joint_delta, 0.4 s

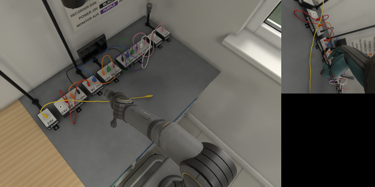R joints 48 10 43 120 -62 19 33, 507 -90 930, 5 -38 -92, 100 10 2, 12, tips 14 22 90, 14 57 91, 5 37 62. Torso joints 493. Base. Camera 218 87 1655, 29 -34 -90, -70 -71 5

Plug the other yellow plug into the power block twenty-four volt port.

R512516431479513567608501t500500500i500501500m500500500 B500500500
